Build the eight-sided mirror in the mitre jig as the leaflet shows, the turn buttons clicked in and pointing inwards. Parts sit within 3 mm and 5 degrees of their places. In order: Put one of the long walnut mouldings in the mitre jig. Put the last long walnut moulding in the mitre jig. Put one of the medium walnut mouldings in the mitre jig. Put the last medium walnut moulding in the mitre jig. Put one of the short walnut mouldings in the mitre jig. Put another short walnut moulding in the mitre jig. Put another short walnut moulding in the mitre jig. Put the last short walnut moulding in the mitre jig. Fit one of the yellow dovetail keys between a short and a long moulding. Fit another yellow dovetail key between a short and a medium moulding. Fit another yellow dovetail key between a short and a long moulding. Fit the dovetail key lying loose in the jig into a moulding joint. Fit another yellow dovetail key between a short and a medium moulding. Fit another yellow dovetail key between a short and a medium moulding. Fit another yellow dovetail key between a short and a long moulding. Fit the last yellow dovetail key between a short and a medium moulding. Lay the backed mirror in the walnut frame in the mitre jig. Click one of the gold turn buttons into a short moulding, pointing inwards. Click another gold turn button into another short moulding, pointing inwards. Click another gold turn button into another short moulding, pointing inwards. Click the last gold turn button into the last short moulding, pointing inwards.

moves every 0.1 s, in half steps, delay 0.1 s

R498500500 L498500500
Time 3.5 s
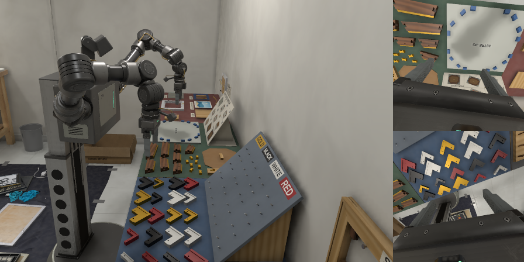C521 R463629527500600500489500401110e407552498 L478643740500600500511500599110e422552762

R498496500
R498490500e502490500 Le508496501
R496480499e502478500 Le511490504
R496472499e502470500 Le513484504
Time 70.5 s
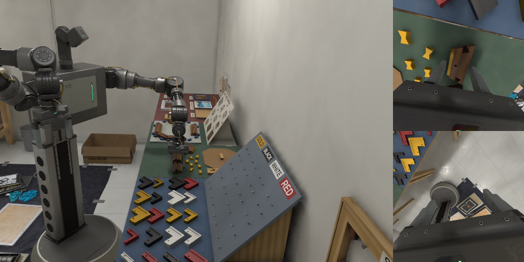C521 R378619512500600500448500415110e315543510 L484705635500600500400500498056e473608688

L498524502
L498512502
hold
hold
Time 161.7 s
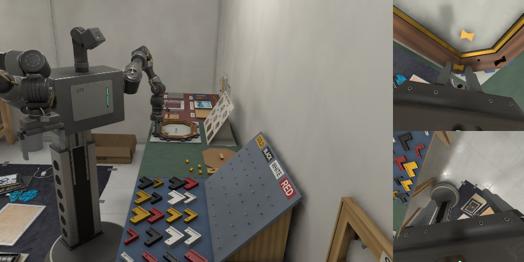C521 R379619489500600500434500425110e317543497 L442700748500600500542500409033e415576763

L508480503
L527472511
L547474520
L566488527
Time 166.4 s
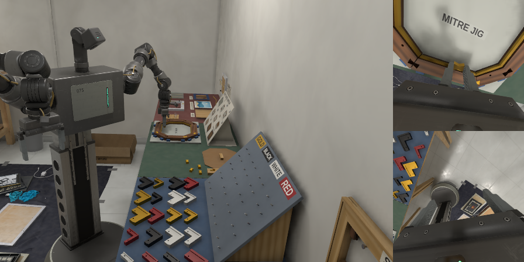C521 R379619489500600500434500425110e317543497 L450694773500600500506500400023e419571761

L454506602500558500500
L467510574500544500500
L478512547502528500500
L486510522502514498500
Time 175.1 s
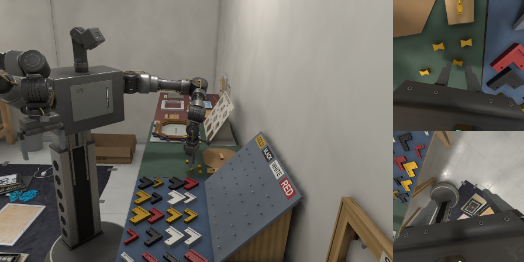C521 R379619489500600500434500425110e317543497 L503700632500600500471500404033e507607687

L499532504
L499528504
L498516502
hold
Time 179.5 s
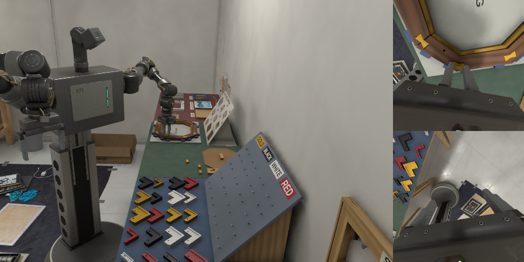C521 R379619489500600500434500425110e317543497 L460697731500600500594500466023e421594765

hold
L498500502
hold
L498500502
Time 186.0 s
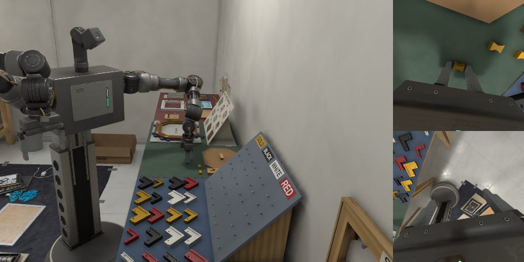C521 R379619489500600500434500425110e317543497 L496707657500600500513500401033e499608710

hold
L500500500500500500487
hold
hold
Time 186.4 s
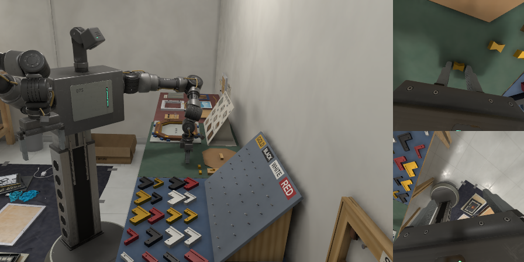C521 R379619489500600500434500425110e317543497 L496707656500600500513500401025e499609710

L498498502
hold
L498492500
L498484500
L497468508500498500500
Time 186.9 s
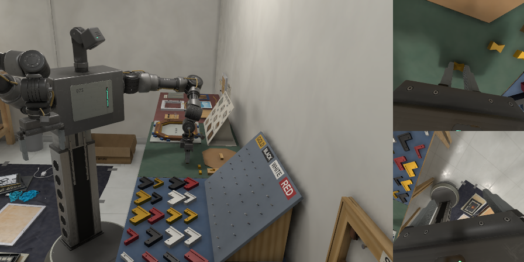C521 R379619489500600500434500425110e317543497 L496706656500600500513500401023e499608711

L493454519500492500500
L483450552500482500500
L475458587500470500500
L471474613500462500500
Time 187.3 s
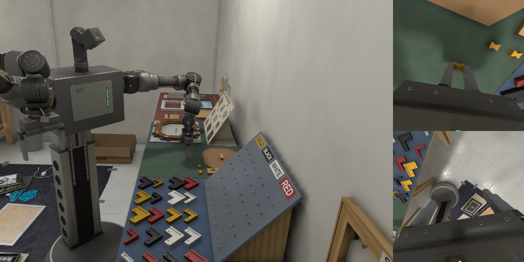C521 R379620489500600500434500425110e317543497 L494697664500600500522500402023e493603723

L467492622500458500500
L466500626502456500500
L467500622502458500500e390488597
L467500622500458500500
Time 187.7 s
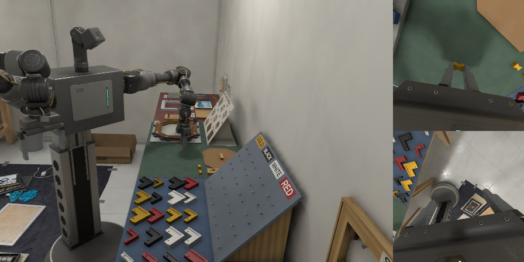C521 R379619489500600500434500425110e317543497 L488694689500600500551500414023e472600746

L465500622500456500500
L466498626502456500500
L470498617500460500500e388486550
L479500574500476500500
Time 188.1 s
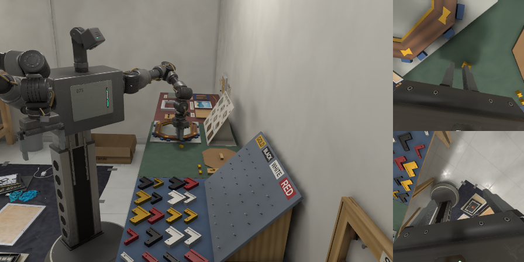C521 R379619489500600500434500425110e317543498 L481694715500600500575500434020e446597760

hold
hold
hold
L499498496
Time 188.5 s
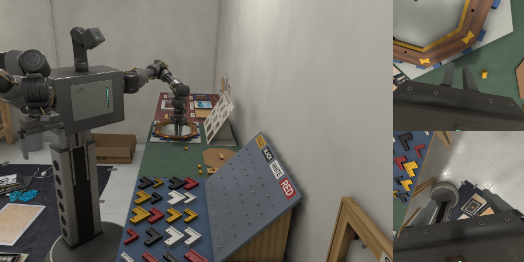C521 R379619490500600500434500425110e317543497 L480695721499600500579500439020e443597761

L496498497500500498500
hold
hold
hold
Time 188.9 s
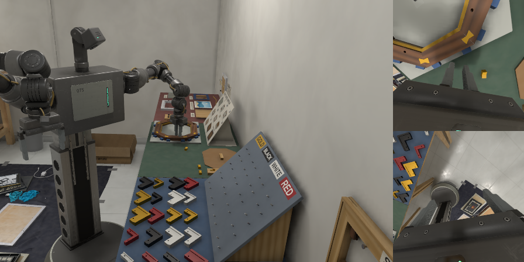C521 R379619489500600500433500425110e317543497 L479694721500600500579500439020e443597761

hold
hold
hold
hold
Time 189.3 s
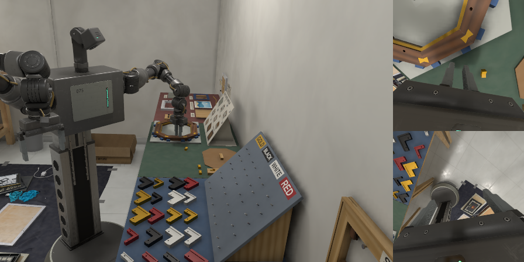C521 R379619489500600500434500425110e317543498 L479694721500600500579500439020e443597761

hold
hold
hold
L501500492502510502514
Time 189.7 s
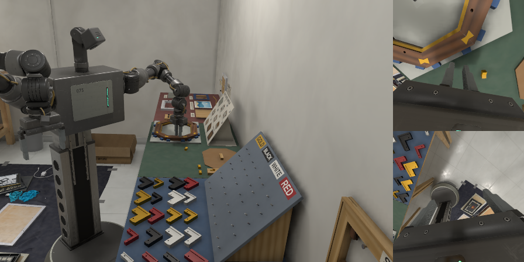C521 R379619490500600500434500425110e317543497 L480695721500600500579500439020e443597761

L507502485503522509500
L514508476504538515500
L522512467505552521500
L527512462504560525500
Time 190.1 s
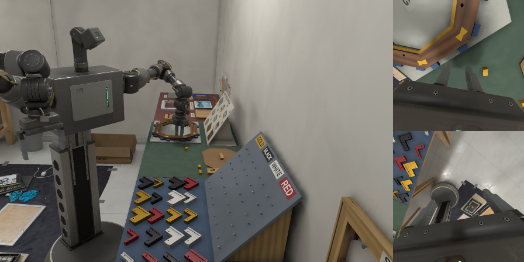C521 R379619489500600500434500425110e317543497 L482696718493600502565506424034e456597756

L527512460501564529500
L527512462497564530500
L525514462493564529500
L525514460491562531500
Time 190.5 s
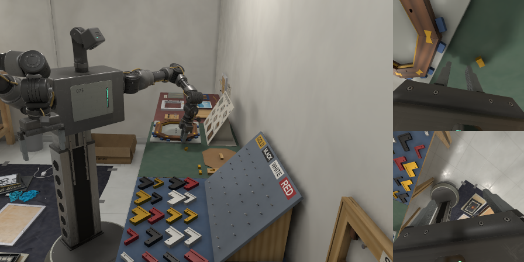C521 R379619489500600500434500425110e317543498 L488699709475596509522515404034e476601742

L527512460488560533500
L526508464487554530500
L521508469487548526500
L514506478491534519500e542512442
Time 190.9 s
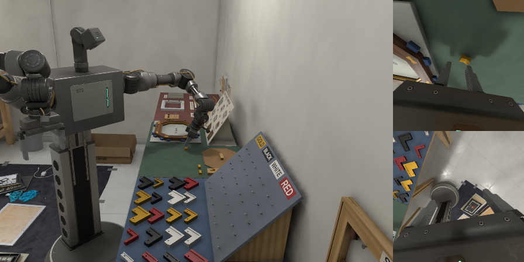C521 R379619489500600500434500425110e317543498 L494701701458590515478506403034e490606726

R496500501 L508504487494522513500e530504456
L505500495497510506500e516500476
hold
hold
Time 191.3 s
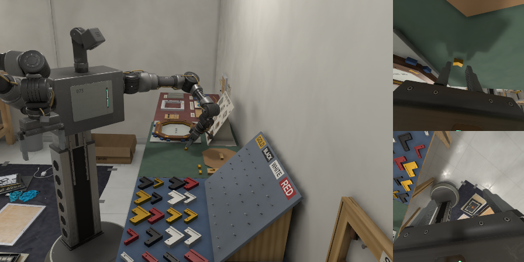C521 R379619489500600500434500425110e317543498 L496702699453587518464500407034e494606721

hold
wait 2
L496502501
hold
hold
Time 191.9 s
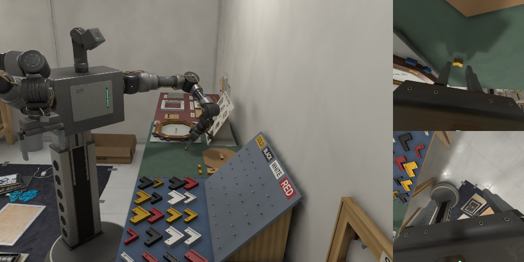C521 R379619489500600500434500425110e317543498 L496702699453587518464500407034e494606721

hold
L500500500500502500500
L500502502
L497504504
L495508503e505496493
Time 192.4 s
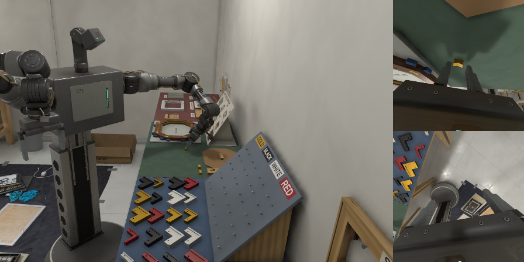C521 R379619489500600500434500425110e317543498 L496703699453587518464500407034e494606721

L493508503
L494508501
L493508503
L494510501
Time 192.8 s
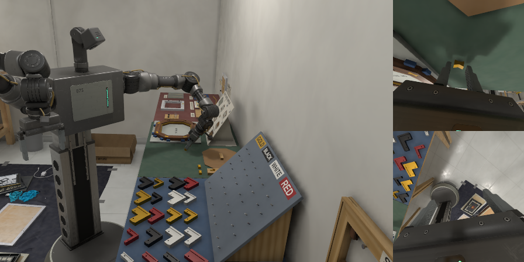C521 R379619489500600500434500425110e317543497 L495704700453587518464500407034e494606720

L493510503
L491510503
L493508503
L494508501
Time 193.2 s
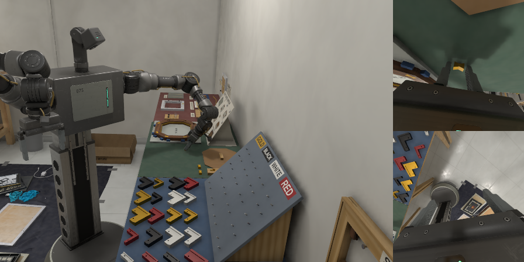C521 R379619489500600500434500425110e317543497 L494707700453587518464500407034e494607720

L494506501
hold
L498500502
hold
hold
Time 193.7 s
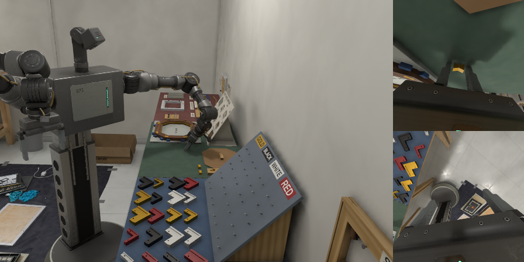C521 R379619489500600500434500425110e317543498 L493707700454587518464500407034e494607721

L498500500500500500485
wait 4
L498500502500500500495
L498496502
L498490502
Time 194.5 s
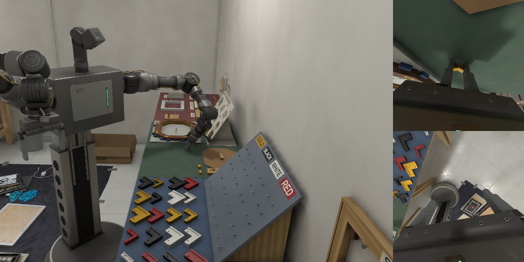C521 R379619489500600500434500425110e317543498 L493707700453587518464500407023e494607721

L498478500
L498464500498500498500
L500460500493500483500
L502470500484500463500
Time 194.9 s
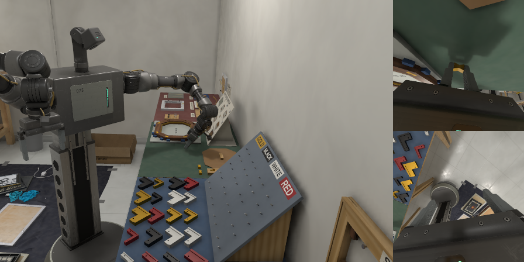C521 R379619489500600500434500425110e317543498 L494702700455588517463500407023e490604726

L504482501478500448500
L504490501476500439500
L506496499476500439500e393498591
L507500497474500439500
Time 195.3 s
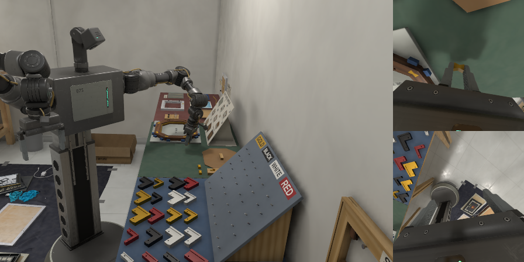C521 R379619489500600500434500425110e317543498 L495699700492600504463500407023e471601746

L507502495474500439500
L506502499476500439500
L504510501479500446500e371536553
L502524502483500459500e389556534
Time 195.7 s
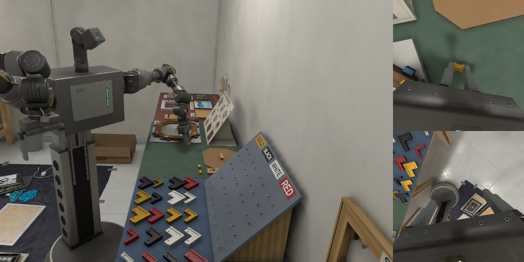C521 R379619489500600500434500425110e317543498 L497699699534593487463501407023e445605760

L502532502490500476500e426558516
L502532502496500489500e467540505
L500522500e494520499
L498510500
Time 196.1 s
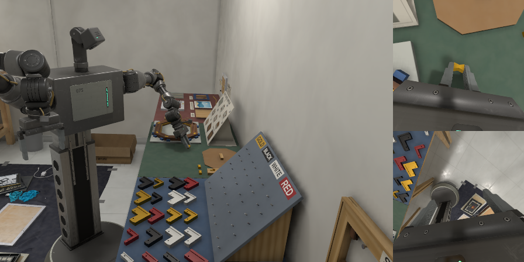C521 R379619489500600500434500425110e317543497 L497705700548586482464500407023e435614762

hold
hold
hold
hold
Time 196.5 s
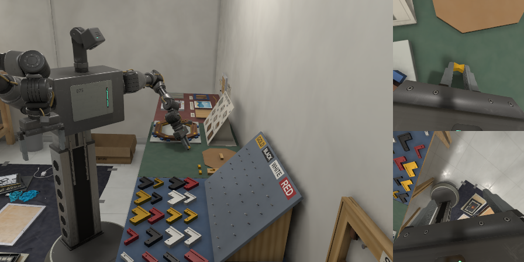C521 R379619489500600500434500425110e317543498 L497706700548586482464500407023e435614762

L498502502
L498504502500500498500
L496504501
L498504502
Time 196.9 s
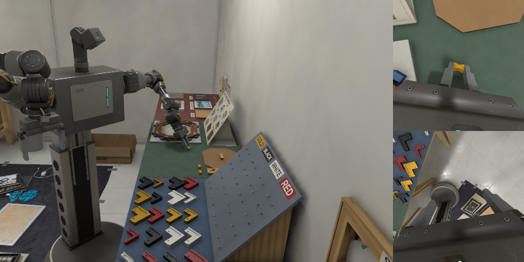C521 R379619489500600500434500425110e317543498 L497706700549585482464501407023e434615762

hold
L500502500
L498502500
hold
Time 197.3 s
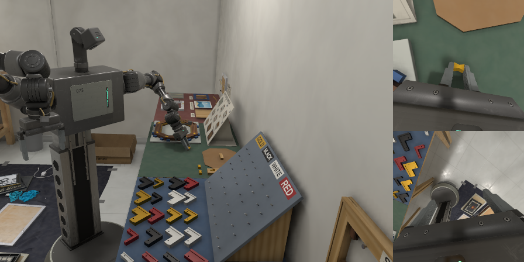C521 R379619489500600500434500425110e317543498 L497707700549585482464501407023e434615762

hold
L498502500500500500511
hold
hold
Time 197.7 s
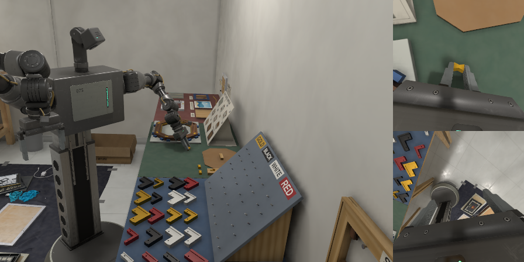C521 R379619489500600500434500425110e317543498 L497707700549585482464501407033e434615762

L498500500
hold
hold
L496496501
L493490503
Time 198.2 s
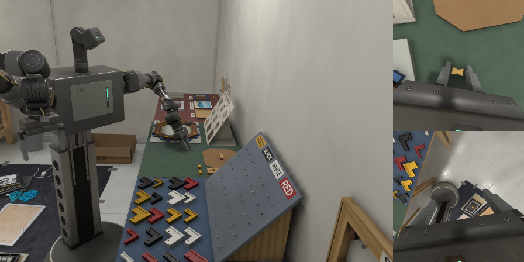C521 R379619489500600500434500425110e317543498 L497707700549585482464501407034e434615762

L489482504501500504500
L487474504504500513500
L489476502509502528500
L496482499517502545500e634438454
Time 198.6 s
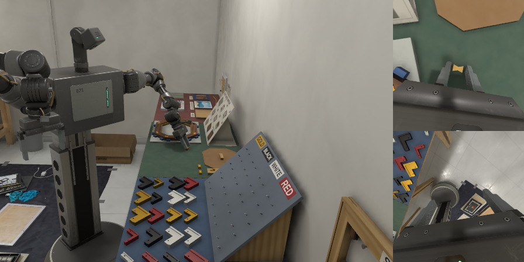C521 R379619489500600500434500425110e317543498 L495703701543589483464500407034e442606761

L503488496521500554500e644462441
L505490497522498550500
L502490498518498540500
L500492502512500526500
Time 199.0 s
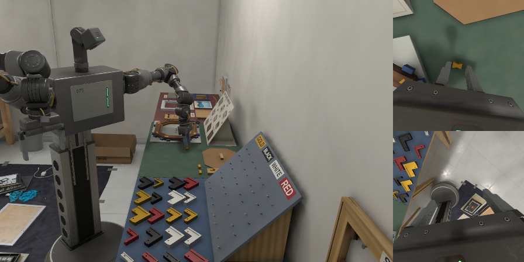C521 R379620489500600500434500425110e317543498 L496700700510599496463500407034e466601750

L498494502506500515500
L498496502503500507500
hold
hold
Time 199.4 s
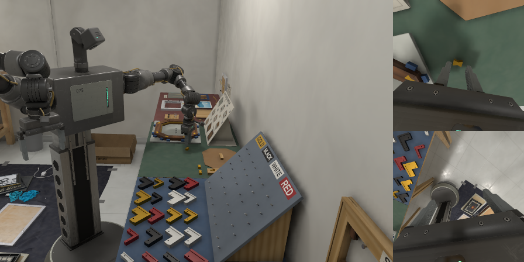C521 R379619489500600500434500425110e317543498 L496699700500600499463499407034e469601747

L498500500
L496502501
L493506503
L493506505500498500500
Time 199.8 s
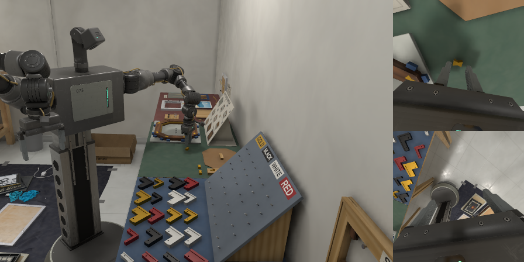C521 R379619489500600500434500425110e317543498 L495700700500600500463500407034e469601747

hold
hold
hold
L498504500
L498512502502500498500
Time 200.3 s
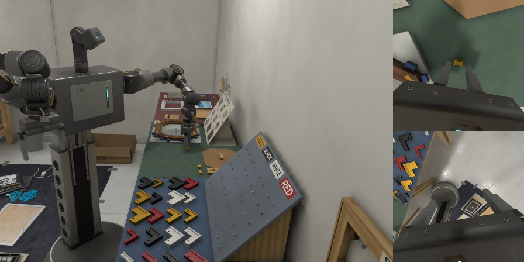C521 R379619489500600500434500425110e317543498 L495700701500600500464500407034e469601747

L498520502
L498526500
L498524500
L496518501
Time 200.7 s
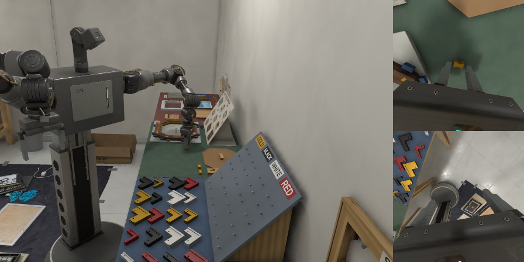C521 R379619489500600500434500425110e317543498 L495705701500600501464501407034e472601746

hold
L498502500
hold
hold
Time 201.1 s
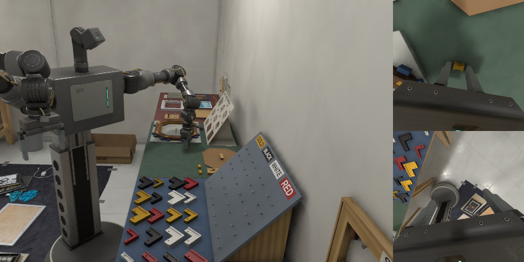C521 R379619489500600500434500425110e317543498 L495707701500600501464501407034e472602745

L498500500500500500486
hold
hold
hold
L498498502
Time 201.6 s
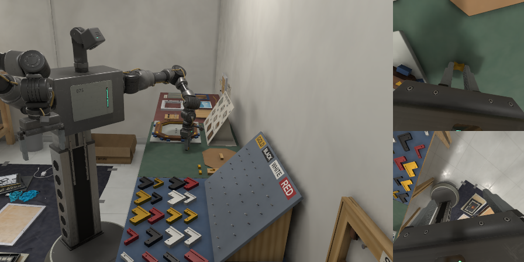C521 R379619489500600500434500425110e317543498 L495707701500600501464501407023e472602745

L498492502
L498484502
L497468506500498500500
L493456517500490500500
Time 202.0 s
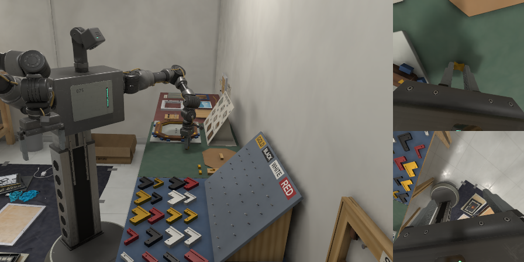C521 R379619489500600500434500425110e317543498 L495703701500600501465501406023e470601747

L482452548500470500500e440496541
L470458582500450500500e409496558
L460474605498436500500e395492557
L458488619500428500500e392492549
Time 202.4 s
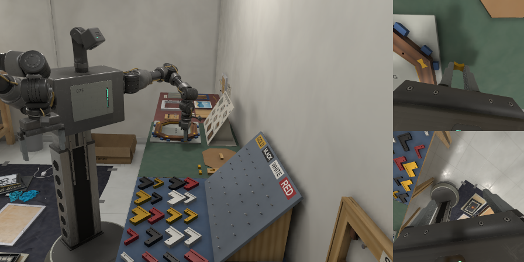C521 R379619489500600500434500425110e317543498 L490695716500600500496500400023e453600757

L457498621500426500500e396494541
L458500619500428500500e401498532
L456500618502428500500e411496523
L455498620502426500500e418496517
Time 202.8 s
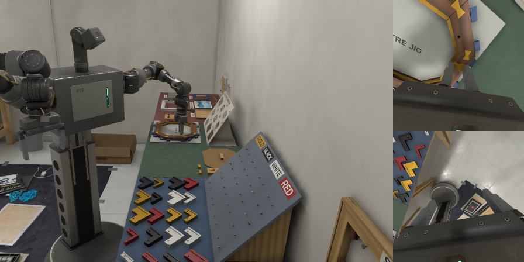C521 R379619489500600500434500425110e317543497 L480695745500600500554500416023e431599764

L456498618502426500500e429500510
L458498617502428500500
L456498616502426498500
L456498614500428498500e467484501
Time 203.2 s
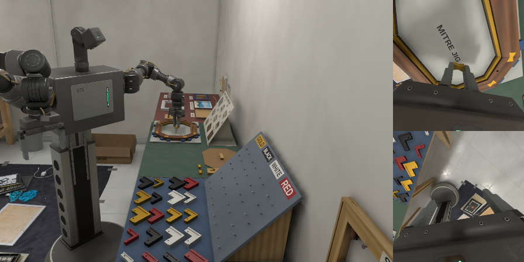C521 R379619490500600500434500425110e317543497 L472695767500600500587500450023e417598766

L458498617500428500500
L457500621502426500500
L460502617502428500500
L458502615502428500500
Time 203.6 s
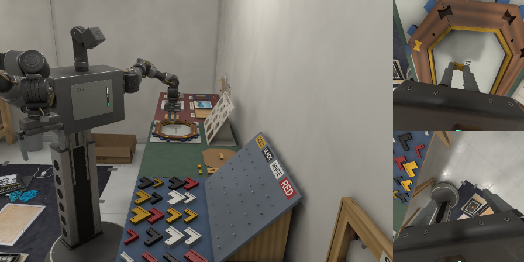C521 R379619489500600500434500425110e317543497 L463695792500600500600500501023e414597766

L465500602502438500500
L470502582502448500500
L481508554502466498500
L491512529502482498500
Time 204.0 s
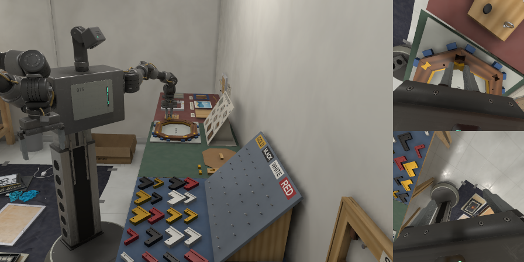C521 R379619489500600500434500425110e317543497 L456696810500600500592500539023e420601765

L496508510500494500500
hold
L499500496500500500500
hold
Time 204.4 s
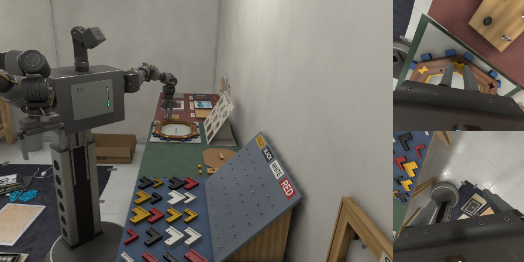C521 R379619489500600500434500425110e317543497 L456697811500600500591500542023e421603765

L498500498
L498502498
L499502496
L499504496
